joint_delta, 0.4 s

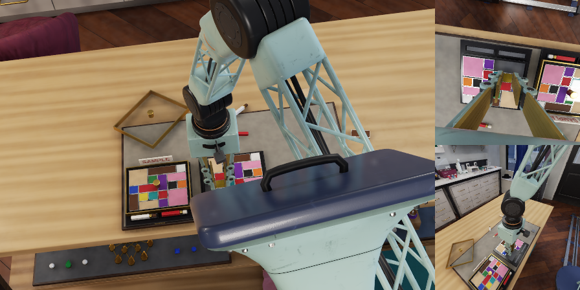R joints -27 45 112 0 23 28, 668 330 854, 0 0 -100, 0 100 0, 25. Torso joints 155. Base. Camera -291 300 2301, 60 1 -80, -9 -99 -8

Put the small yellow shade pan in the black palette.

R502500499504501495515 B500500500
